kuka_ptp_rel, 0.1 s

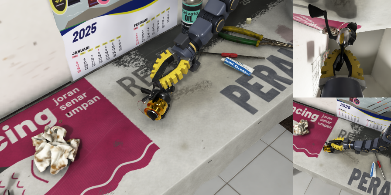R joints -8 23 -3 25 -10 -20 2, 584 154 97, 87 36 -34, -39 92 -3, 0. Camera 785 619 564, -23 -66 -72, -92 39 -6

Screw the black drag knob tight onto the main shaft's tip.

PTP_REL {A1 -0.20, A2 0.12, A3 0.30, A4 -0.02, A5 -0.20, A6 -0.25, A7 1.01}
